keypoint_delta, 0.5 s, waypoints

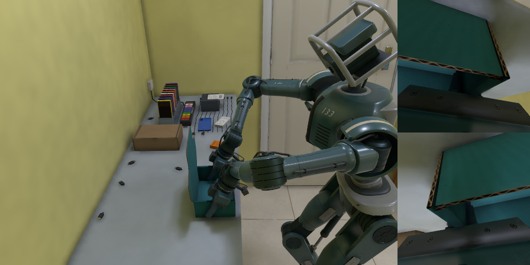R -12 852 1171, -49 87 2, -5 0 -100, 9. L -23 852 945, -49 87 -4, 0 -4 -100, 12. Base. Camera 874, -3 48 88, 100 7 0

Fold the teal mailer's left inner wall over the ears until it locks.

R504482500503501519501501482 L501491494495499501498496527 B500500500
